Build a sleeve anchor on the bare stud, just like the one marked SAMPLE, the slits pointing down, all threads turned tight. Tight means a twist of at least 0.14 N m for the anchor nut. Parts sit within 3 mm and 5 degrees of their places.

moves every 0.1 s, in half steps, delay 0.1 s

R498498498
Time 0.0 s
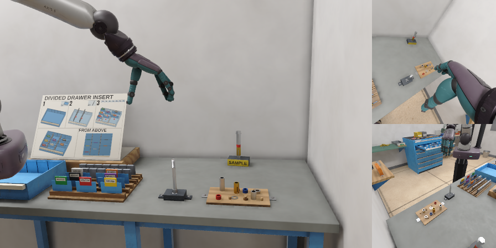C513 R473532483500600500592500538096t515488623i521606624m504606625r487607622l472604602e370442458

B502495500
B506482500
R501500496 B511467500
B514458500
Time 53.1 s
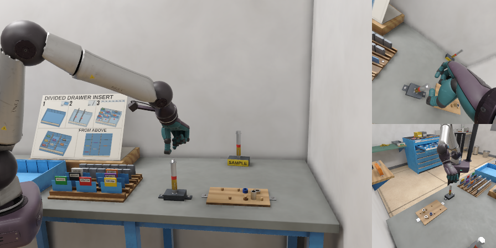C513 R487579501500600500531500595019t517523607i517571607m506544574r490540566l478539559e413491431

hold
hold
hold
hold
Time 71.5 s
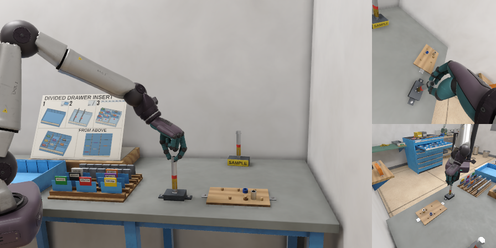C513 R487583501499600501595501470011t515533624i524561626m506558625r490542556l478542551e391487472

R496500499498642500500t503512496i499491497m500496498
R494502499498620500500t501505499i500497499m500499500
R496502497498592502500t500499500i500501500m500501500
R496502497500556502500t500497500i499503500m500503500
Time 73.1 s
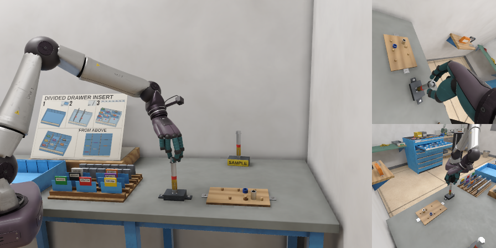C513 R487584501500600500560500420027t515526624i524568625m507568625r490541564l479539559e395495486

R498494498500366498500
R501494496500374498500
R501494496500390498500
R501494496500406498500
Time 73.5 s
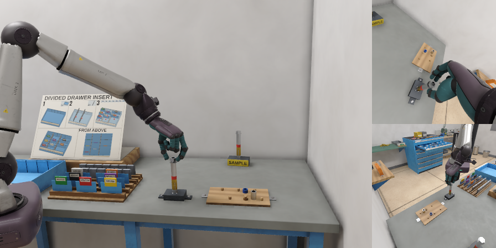C513 R486583501499600500598501481027t515526624i524568625m507568625r490541566l479539559e391487469

R503494494500416498500
R501494494502420498500
R501494494502422498500
R501494496502422498500
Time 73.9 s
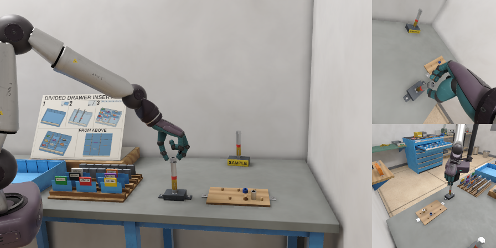C513 R486583501499600499595501532027t515526624i524568625m507568625r490541566l479539559e394485456

R501494496502416500500
R501496496502406500500
R499498496502394500500
R498498498502382500500
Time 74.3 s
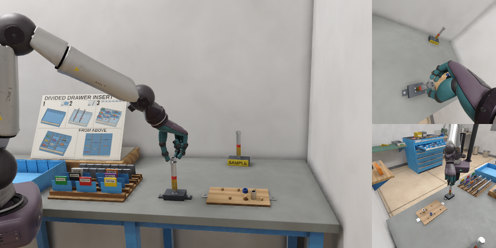C513 R487583500500600499571501571027t515526624i524568625m507568625r490541566l479539559e402486444

R498500498502376500500t500504500i500495500m500496500
R499502496502392500500
R499504494502420500500i500494500m500496501
R497502495502468502500t500504501i500495500m500496501
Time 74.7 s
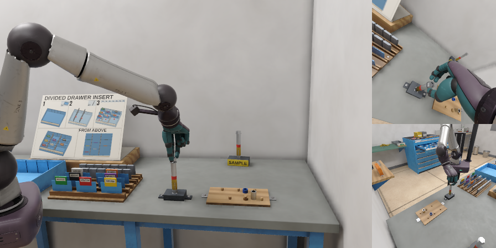C513 R487583500501600499514501599021t515528624i524564626m507565625r490541566l479539559e417494432

R496500497502514502500t500503500i500497500m500496500
R496498499500562502500t500504500i500499500
R498496502500598500500t501509497i499494498m499495498r500500499
R498496502500616500500t502517494i498490497m499491496r500500497l501500498
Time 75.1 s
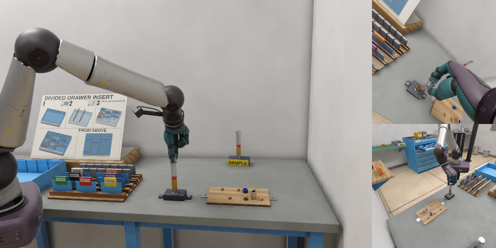C513 R487583500500600500509500600015t515531625i524561626m507562626r490541566l479539559e418495431

R498496500500620498500t502519493i498490496m499490495
R500494500500610498500t502520493i498490497m499488495r500500497l501500497
R500492500500596498500t502521492i498490496r500500497l501500497
R502490502500586498500m500488495
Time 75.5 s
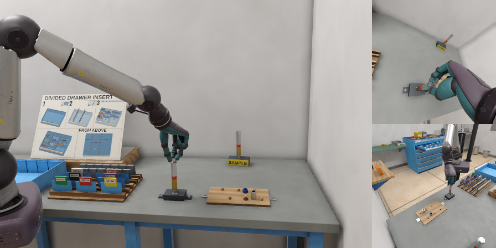C513 R486583500499600499567501574011t515533624i523558625m506561625r490541563l479539557e404487442

R500492502500580498500t502520493i499491497r500500497l500500498
R500492500500580498500t501518493i499492497m500490495l500500498
R500494500500582498500t501516494i499493497m500491496r500501497l500500498
R502494498500584498500t501512496i499495498m500493497l500501498
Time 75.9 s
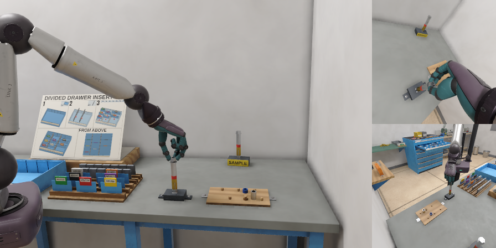C513 R486583501499600500593501536011t515533624i524557625m506561625r490540560l479539554e395485455

R502496498498594498500t501511497i499496499r500501497
R500496498498610498500r500501498l500501499
R500498498498624498500l500501499
R498500500498632498500t501511497i499496499r500501499l500501499
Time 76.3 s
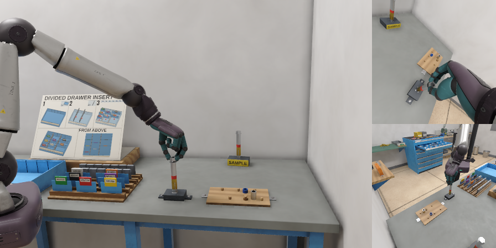C513 R487583501499600501599501486012t515532624i524557625m507561625r490541557l479540552e391486468

R498500500498636500500t501509497i500497499m499494498r500501499l500501499
R496502499498636500500t501508498i500498499m499495498
R496502497498620502500t500504499i500499499m500498499
R496502497498594502500t500499500i499500500m501500500r500499501l500499501
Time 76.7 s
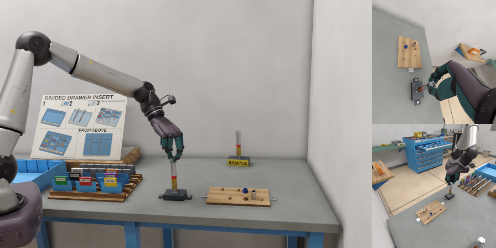C513 R487583501501600501564500423012t515532624i524557625m506561626r490543556l478541551e394494485

R499502496500546502500t500497500i499503500m501502500
R498500498500500502500t500496500i500505500m500504500
R496500497500448502500t501493500i500510500m500507499r500499502l501500502
R496498499500406500500t500496500m499505499r500500504l501498503
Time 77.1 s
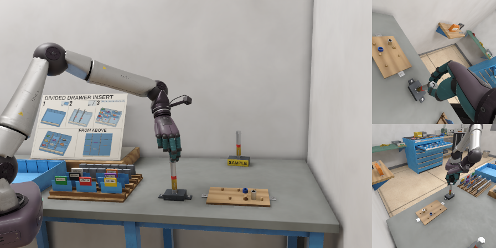C513 R487583501501600500532500405017t515529624i523560625m507563626r490542557l478540552e399500492

R496498499500376500500i500505500r500499503l501499505
R496496497500362500500r499501504
R496496497500364500500r500499505
R498494498500372498500l500500502
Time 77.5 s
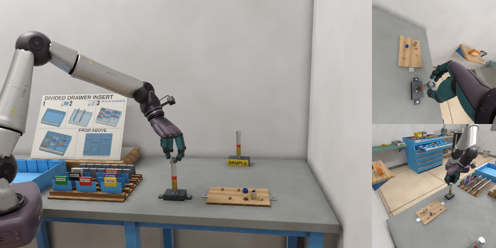C513 R487583501500600500579500438028t515525624i524568625m506568625r490541561l479539556e392491481

R498494498500382498500r500499503l500500502
R501494496500398498500
R501494496500410498500r500500501l500500502
R503494494500418498500
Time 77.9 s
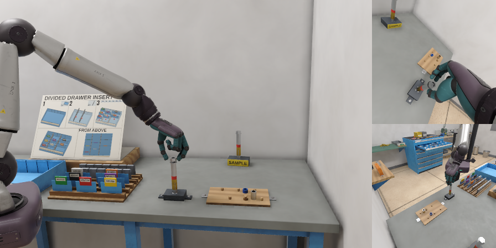C513 R486583501499600500600501502028t515525624i524568625m506568625r490540565l478539559e391485465

R501496496500422498500
R501496494502422498500
R501496496502422498500
R499496496502420500500
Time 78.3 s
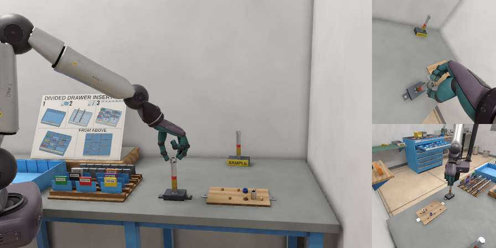C513 R487583501500600499589501545028t515525624i524568625m506568625r490540566l478539560e396485453

R499498496502404500500
R499498496502386500500
R499498496502370500500e608558410
R499500496502362500500
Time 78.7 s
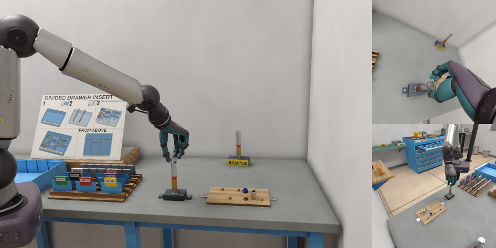C513 R487583500500600498556501583028t515525624i524568625m506568625r490540566l478539560e406488440

R499502494502358500500
R499504494502360500500t500503500i500497500m500497500
R499504494502378502500t500505500i500496500m500496500
R499504496500406502500i500496500
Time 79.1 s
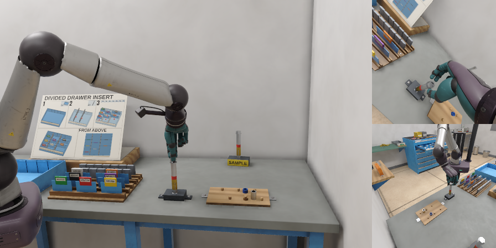C513 R487583500501600500482500598027t515526624i524567625m506568625r490540566l478539560e425500430

R496504497498456502500t500504500i500496500m500496500
R496502499498504502500t500504500i500496500m500496500
R496500499500556500500t500504500i500496500m500496500
R496498497500598500500t501504499i500499500m500499500
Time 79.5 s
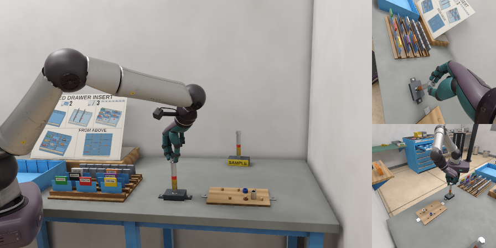C513 R487584500500600500449500586016t515531624i524562625m506563625r490540566l478539560e433507431

R498496498500626500500t502519493i499493497m500492496r500500498l501501498
R498496500500638500500t504531486i498487495m499486493r500500497
R500494500500640500500t504531485i497486494m499484492l501500497
R498494502500640498500t504533484i497484494m499481491r500500497l501500497
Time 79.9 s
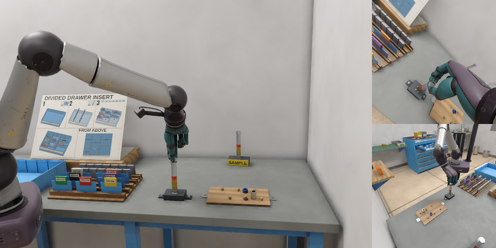C513 R487584500500600499506501600011t515535623i524559624m506563625r490540564l479540558e420496431

R500492500500626498500t504531485i497485494r500500497
R498492500503606496500t504530485r500500497l500500498
R500492500503588496500t503529487i498488496m499484493r500500497l500500498
R500492500500580498500t502524490i499491497m498487494l500500498
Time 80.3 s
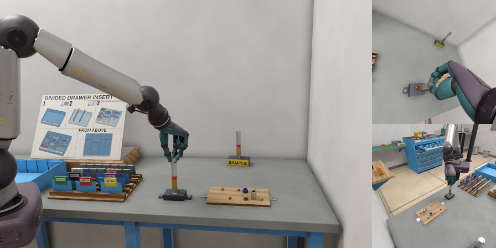C513 R486584500499600499570501571010t515535623i523558624m507562625r490540561l479540555e403487443

R500492502500578498500t502521492i499492497m498488495r500501497l500501498
R502492502500578498500t502517493i499494497m499489495l500501498
R502492502500578498500t501514495i498495498m500491496l500501498
R502494500500582498500t501512496i499496499m500490496r499501499
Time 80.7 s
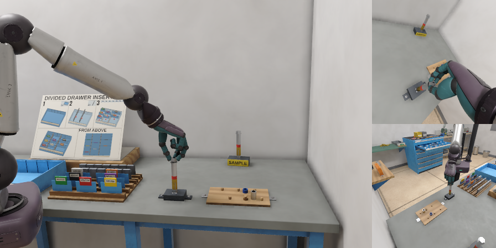C513 R487583501499600500594501534010t515535623i524558624m505562625r491541558l479540553e394485455

R502496500498596498500t501516494i498494498m500488495r499501499l500501499
R500496498498612498500t501518493i499493497m500488494
R498498498498626498500r500501499l500501499
R498498498498636498500t501520492m500487494r500502499
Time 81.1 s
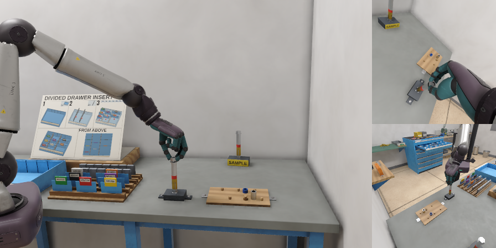C513 R487583501499600501599501484010t515535623i523558624m506562625r490541557l478541551e391487468

R498500500498640500500t502522491i498492497m500486494
R496502499500638500500t501518493i498494498m499489495r500501500
R496502499500616502500t500506498i499498499m499496498r500499500
R496502497500588502500t500499500i500501500m499501500
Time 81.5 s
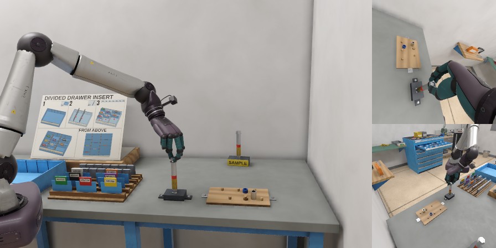C513 R487583501501600500561500421010t515535623i523558624m507562625r490543556l478542551e394495486

R499502496500554502500t500497500i501503500m500503500r500499500
Rt500495500i501505500m500505500
Rt500493501i500507501m501505500r500499502l500499501
Ri500506501m501503500r500499506l501498505
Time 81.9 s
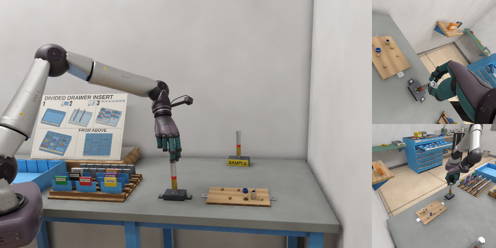C513 R487584501501600500526500403017t515532624i524561624m506565625r490542556l478542551e400502493

Rl500498504
Rm500499500r500499504l501498506
Ri500501500r500500502
R498500498500496500500r500500502l501500504
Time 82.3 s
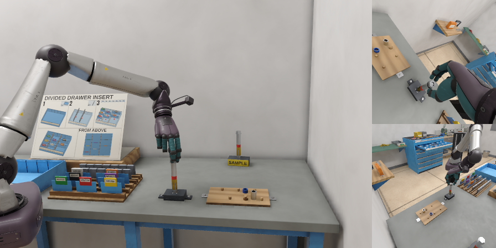C513 R487584501500600500525500403027t515526625i524567625m507568625r490541562l478539555e401502493

R498500500500482500500r500500502l500500502
R496498499500460500500r500500502
R496498499500426500500r500500502
R494496499500394500500r500500502
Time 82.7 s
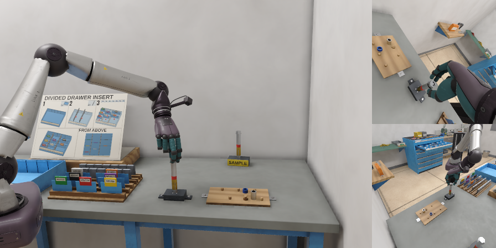C513 R487584501500600500533500405027t515526625i524568625m506568625r490540564l479539559e399501492

R494496499500372500500
R494496499500364500500
R496494497500368500500
R499494496500374498500
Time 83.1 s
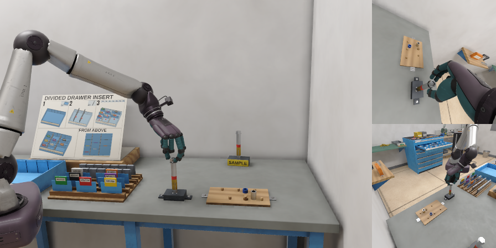C513 R486584501500600500582500443027t515526625i524568625m506568625r490540566l478539559e392491479

R501494496500388498500
R501494496502402498500
R501494496502414498500
R501494494502420498500
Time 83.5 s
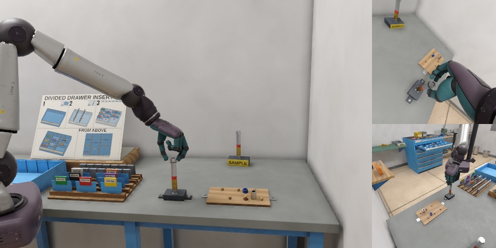C513 R486583501499600499600501505027t515526625i524568625m506568625r490540566l478539559e391485464

R501494494500424498500
R501496494500424498500
R501496494500424500500
R499498494502420500500
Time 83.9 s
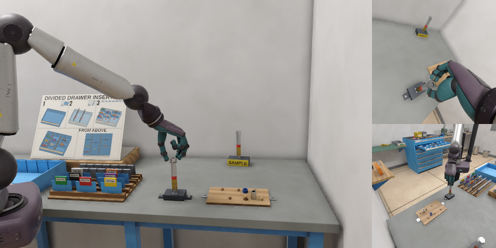C513 R486583501500600499588501547027t515526625i524568625m506568625r490540566l478539559e396485452

R499498496502404500500
R499498496502388500500
R499500496502372500500
R499500496502364500500
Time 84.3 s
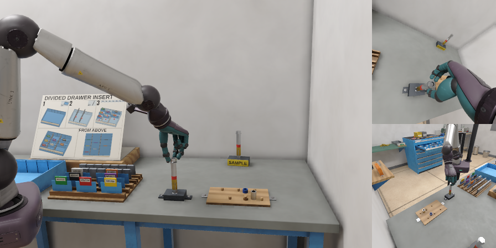C513 R486583500500600499555501584027t515526625i524568625m506568625r490540566l478539559e406488440

R499502496502360500500
R499504494502360500500t500506500i500496500m500495500
R501506494502380502500
R501506496500410502500t500506500i500496500m500495500
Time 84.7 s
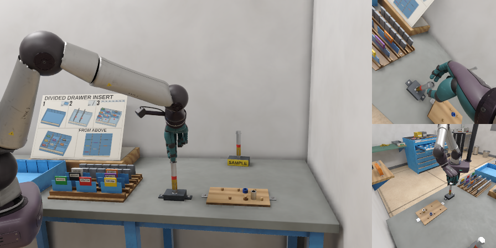C513 R486583500501600500482500598025t515527625i524567625m506567625r490540566l478539559e424499431

R498504498498460502500t500504500i500496500m500495500
R496502499498508500500t500501500i500498500m500499500
R494500497500562500500t501514495i499495498m500494497r500500499
R494498497500602500500t503527488i498489496m499489494r500500497l501501498
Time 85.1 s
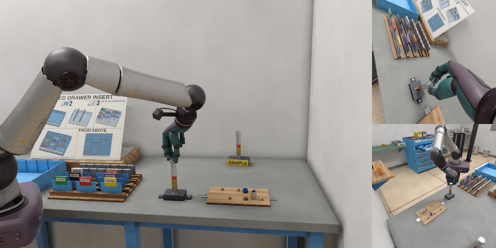C513 R487584500500600500450500586015t515531625i524562625m506562626r490540566l478539559e433506432

R496496499500628500500t504531486i498487495m499485493
R498494500500638500500t504530486i498487495m499484492r500500497l501501497
R498494500500640500500t504530485i497486494m499482491r500500497
R498494500500636498500t504529486i497488495m499483492l500500498
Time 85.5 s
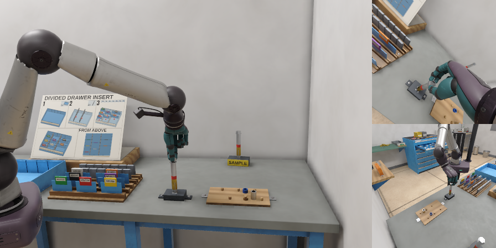C513 R486584500500600499508501600010t515536623i524560624m506563625r490540563l479540557e418495432

R498492500500622498500t503527488i498489496m499484493r500500497l500500498
R500492502503604496500t503526488r500500497l500500498
R500490502503588496500t503525489i499490496m500485493l500501498
R500492502502580498500t502523490i498491497m501486494r500501497l500501498
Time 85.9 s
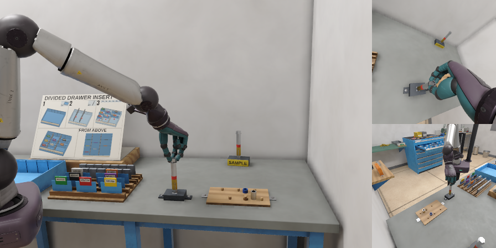C513 R486584500499600499571501571010t515536623i524559624m505562625r490540560l479540554e402486444

R500492502500578498500t502522491i498492497m501487494l500501498
R502492502500576498500t502521491l500501498
R502492502500576498500t502520492i498493497m499487494r499501499
R502494500500582498500t501519493m499488495
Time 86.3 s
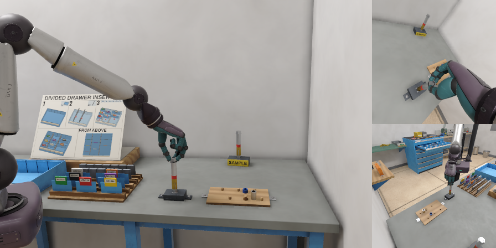C513 R486584501499600500594501534010t515536623i524560624m506562625r491541557l478541552e394485456

R502494500498596498500r499501499
R500496498498612498500t502521491i499492497m500487494r500501499
R500498500498626498500t502523490
R498500498498636498500i499491497m500486493
